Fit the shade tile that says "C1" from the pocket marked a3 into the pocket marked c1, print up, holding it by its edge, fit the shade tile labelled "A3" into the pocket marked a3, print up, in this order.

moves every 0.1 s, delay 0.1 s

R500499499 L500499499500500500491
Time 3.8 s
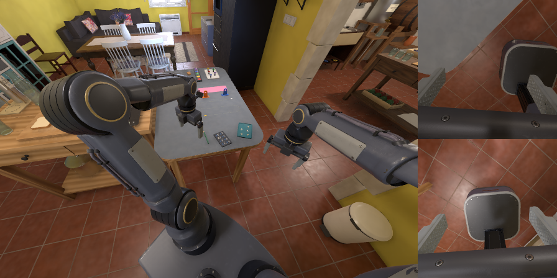C550 R572624324500600500579500439110e581543249 L478624362500600500579500439110e452536294

L504503502500497500500
L509508507500493500475
L516514514500488500500
L521519519500484500480
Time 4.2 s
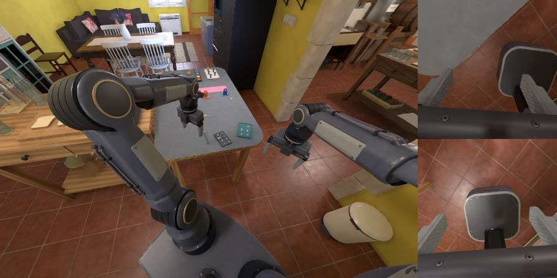C550 R572624324500600500579500439110e581543249 L481626365500600500583500445085e453536297

L524522521501482500500
L524523522501482500484
L523522521501482500500
L523522521500482500483
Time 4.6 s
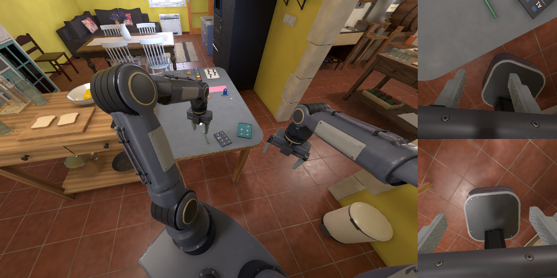C550 R571624324500600500579500439110e581543249 L490635374500600500594500467055e459539310

L524524521500481500500
L523524521501482500483
L523524521501481499500
L523525521501481499491
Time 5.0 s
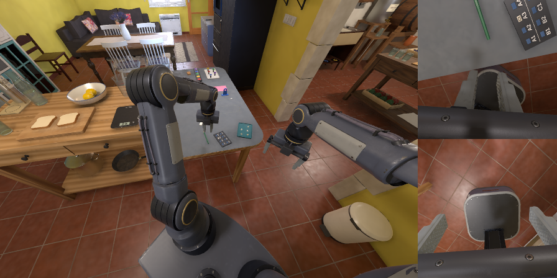C550 R571624324500600500579500439110e581543249 L500646383499600500600501493024e468545323

R500500498 L522526521501481500500
L522526519501482500500
L521527519501482500500
L520529518500482500500
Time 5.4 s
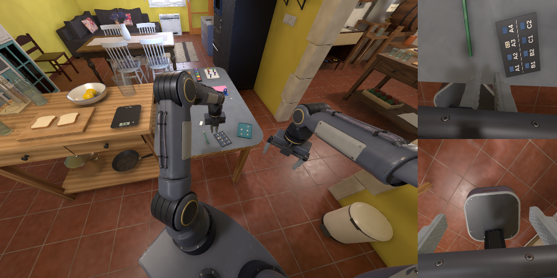C550 R571624324500600500579500439110e581543249 L508657392500600500598500520016e477552333

L517528515500483500500
L513526511501485500500
L509521507501488499500
L504515503501492499500
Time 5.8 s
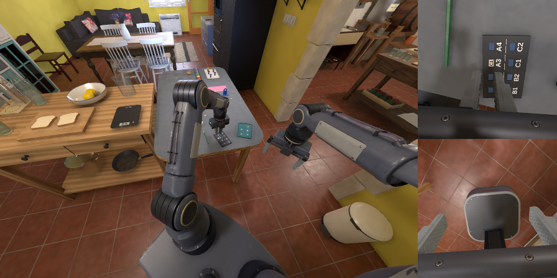C550 R571624324500600500579500439110e581543249 L515668398499600500591501542016e486562341

L501509501501495500500
hold
hold
hold
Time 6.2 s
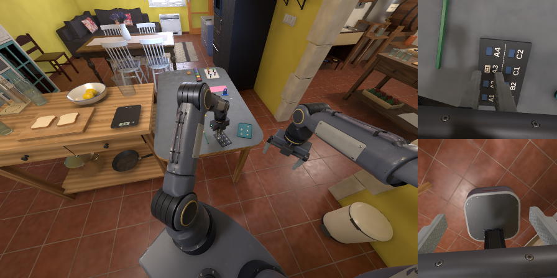C550 R571624324500600500579500439110e581543249 L516672399500600500588500547016e489565343

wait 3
L500498498
hold
L500498498
hold
hold
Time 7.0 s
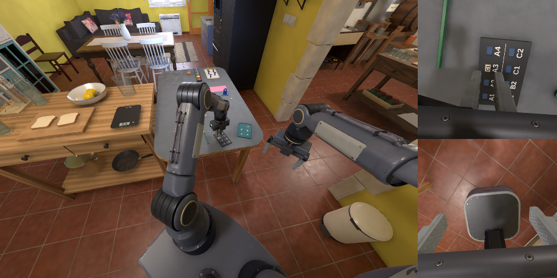C550 R571624324500600500579500439110e581543249 L515671399500600500588500547016e489564343

L500507499
L500514499
L500517499
L500513499
L500509499
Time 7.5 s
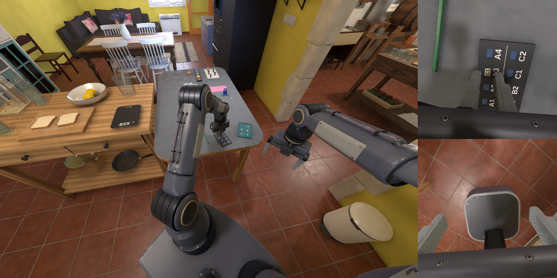C550 R571624324500600500579500439110e581543249 L516676399500600500588500547016e489567344

L500505499
L500503499
L500501499
hold
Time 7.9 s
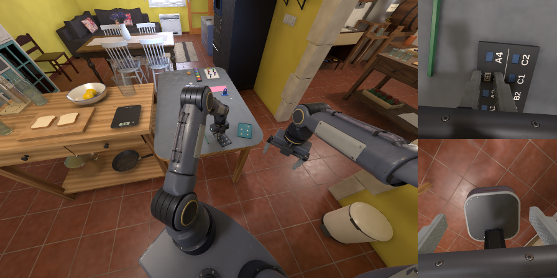C550 R571624324500600500579500439110e581543249 L516679399500600500588500547016e490569345

hold
L500499499
hold
hold
L500499499500500500495
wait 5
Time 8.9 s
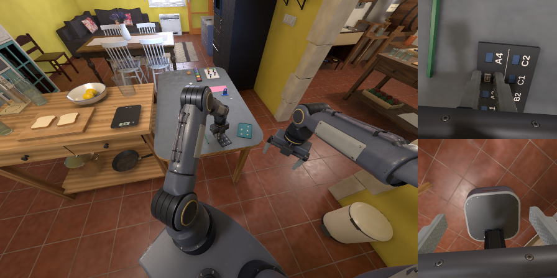C550 R571624324500600500579500439110e581543249 L516680399500600500588500547016e490569345

L500499499500500500497
hold
L500499499500500500497
hold
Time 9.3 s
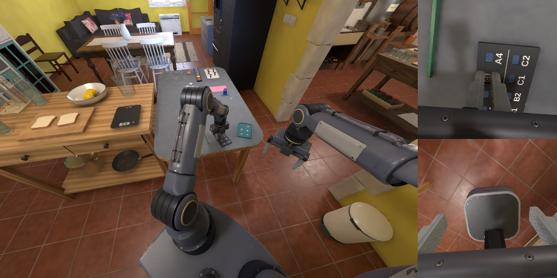C550 R571624324500600500579500439110e581543249 L516680399500600500588500547008e490569345

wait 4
L500496499
L500493499
L502491500
L505492501
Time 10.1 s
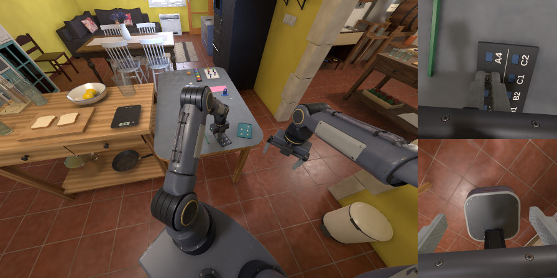C550 R571624324500600500579500439110e581543249 L516679399500600500588500547007e490568345

L509495503
L512497505
L514499506
L514500506
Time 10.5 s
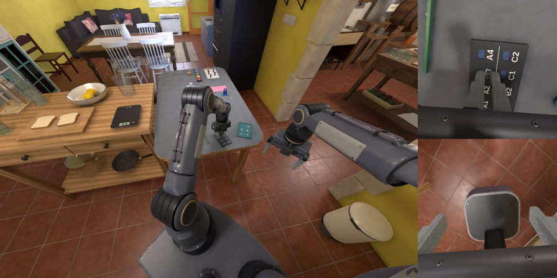C550 R571624324500600500579500439110e581543249 L519677400500600500588500547007e491569345

L510503503
L505504502
L502503500
hold
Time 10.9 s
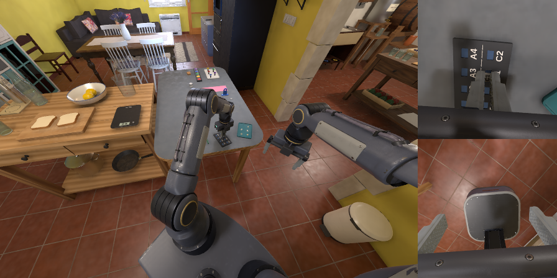C550 R571624324500600500579500439110e581543249 L523678403500600500588500547007e494572346

hold
L500500499
L500501499
L500501499
L500501500
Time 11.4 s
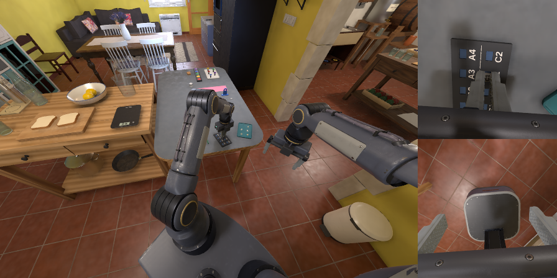C550 R571624324500600500579500439110e581543249 L523679403500600500588500547007e495573347

hold
L500501499
hold
hold
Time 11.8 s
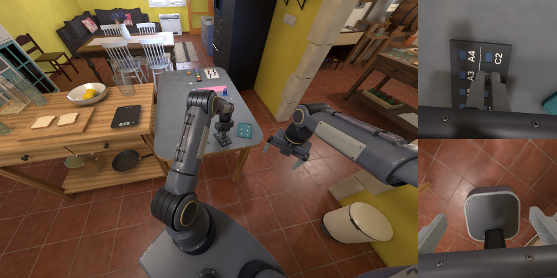C550 R571624324500600500579500439110e581543249 L523679403500600500588500547007e495573347

hold
L500499499500500500509
hold
hold
hold
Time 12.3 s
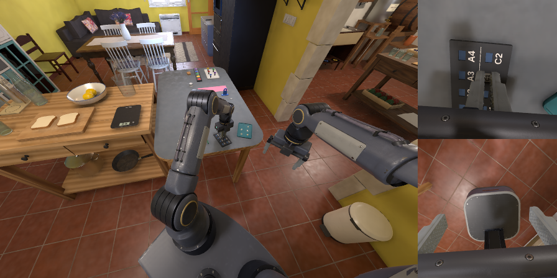C550 R571624324500600500579500439110e581543249 L523680403500600500588500547014e495573347

hold
hold
L500495499
L501491499
L504486499501504500500
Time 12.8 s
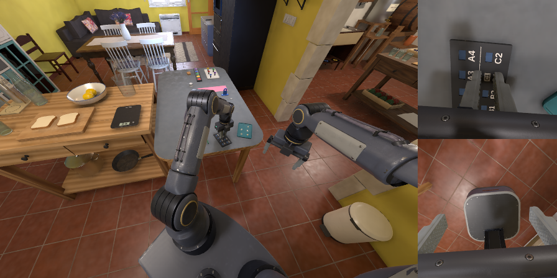C550 R571624324500600500579500439110e581543249 L523679403500600500588500547016e495573347

L509484500502509500500
L519483502503514500500
L527485503503517500500
L533488504503519500500
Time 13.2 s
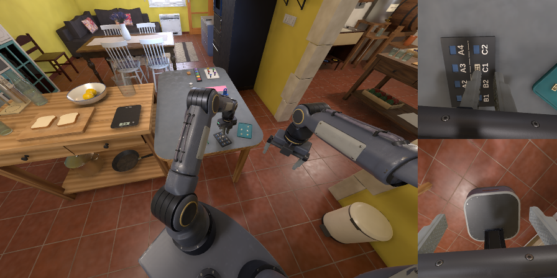C550 R571624324500600500579500439110e581543249 L529673404500600503594499534016e495571345

L533491504503519500500
L535493504504519500500
L535495504504519500500
L535496504504519500500
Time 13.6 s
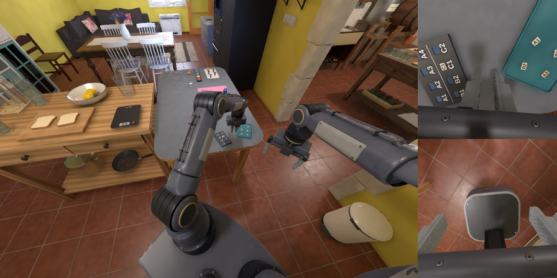C550 R571624324500600500579500439110e581543249 L542669406501600507600498508016e501573345

L535498504503519500500
L534500504503518500500
L534501504504518500500
L531502503504517500500
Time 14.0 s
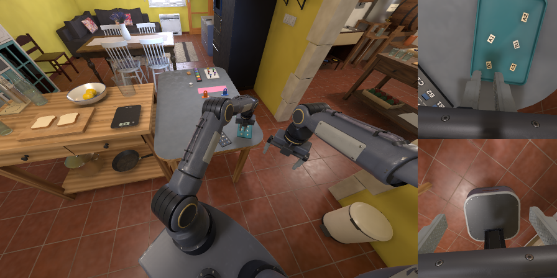C550 R571624324500600500579500439110e581543249 L557669408503599511598499481016e508579346

L525504503503514500500
L517505502502510500500
L510505500501507500500
L504503499
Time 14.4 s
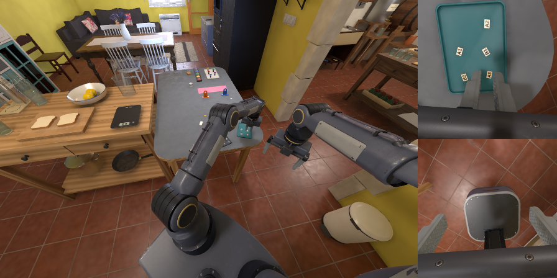C550 R571624324500600500579500439110e581543249 L566671410505599513593500464016e514587346

L501501499
hold
R500499499
L499500499
L499506499501501500500
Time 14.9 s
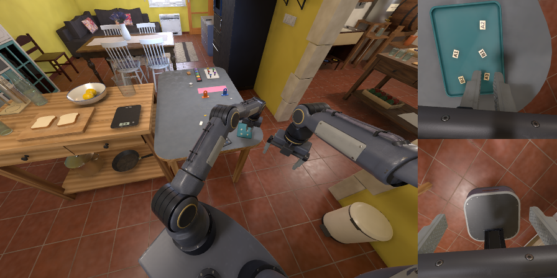C550 R571624324500600500579500439110e581543249 L567672410506599514593500462016e514588346

L499513498501502500500
L500515497500502500500
L500513497500502500500
L500508499
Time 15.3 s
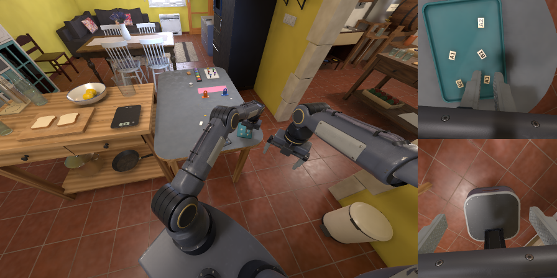C550 R571624324500600500579500439110e581543249 L567677409506599514592500460016e514590346

L499506499
L499503499
hold
hold
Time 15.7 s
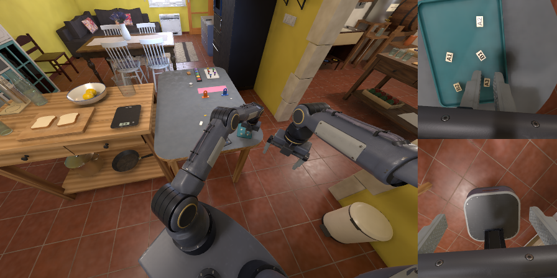C550 R571624324500600500579500439110e581543249 L566680409506599514591500459016e515591347

hold
L500499499500500500495
hold
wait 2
L499499499500500500497
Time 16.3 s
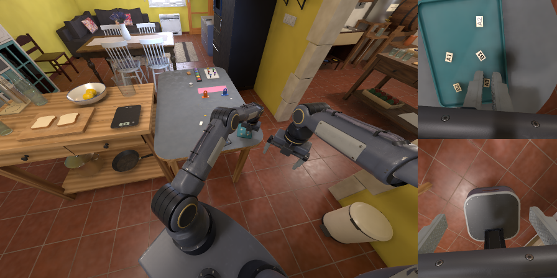C550 R571624324500600500579500439110e581543249 L566680409506599514591500459011e515591347

hold
L499499499500500500497
L500499499
hold
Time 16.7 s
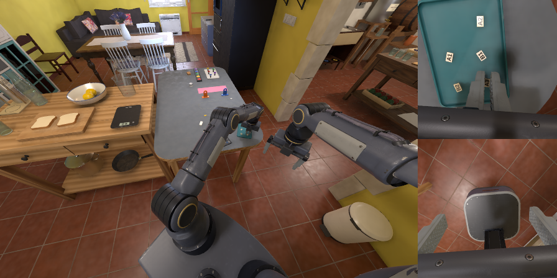C550 R571624324500600500579500439110e581543249 L566680409506599514591500459007e515591347

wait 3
L499495499
L498491499500499500500
L492487498500495499500
L484487496500491500500
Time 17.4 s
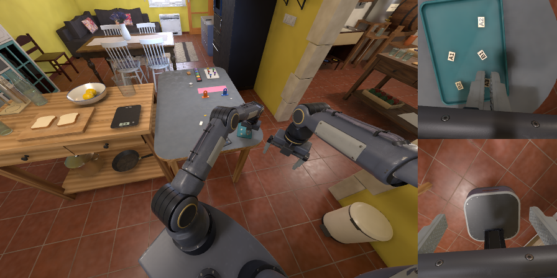C550 R571624324500600500579500439110e581543249 L566678409506599514592500460007e514590347

L473488495500486500500
L466491493500483500500
L460494493500481500500
L460496493500481500500
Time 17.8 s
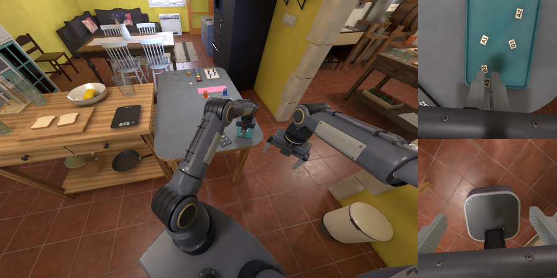C550 R571624324500600500579500439110e581543249 L554674407503599515598500480007e509580345

L459497493500480500500e482481497
L459498493500480500500
L460500492500481500500
L460501492500481500500
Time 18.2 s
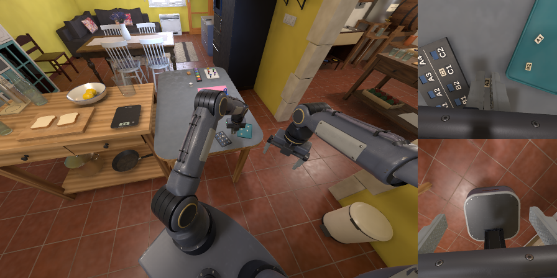C550 R571624324500600500579500439110e581543249 L538673405499599515600499508007e502571343

L461502492499481500500
L461503493499481501500
L465505494500484501500
L472506494500486500500
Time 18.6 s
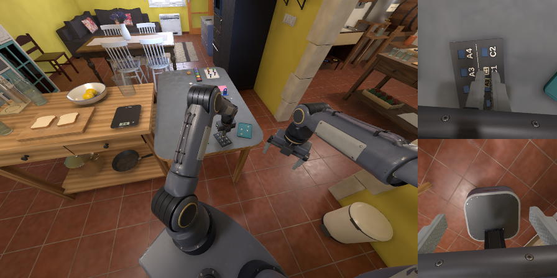C550 R571624324500600500579500439110e581543249 L522674402495599514594500534007e497566341

L480507495500489500500
L488506497500493500500
L495504498500497500500
hold
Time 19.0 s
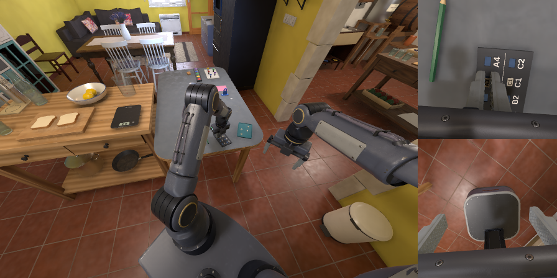C550 R571624324500600500579500439110e581543249 L515677401493599513588500547007e495565341

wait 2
L501500499
L501501499
L501502499
hold
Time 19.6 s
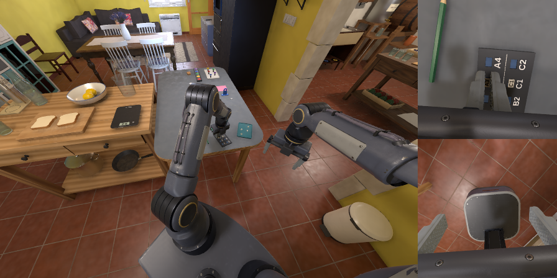C550 R571624324500600500579500439110e581543249 L515678401493599513588500547007e495565342

L500501499
hold
L500500499
L500500499
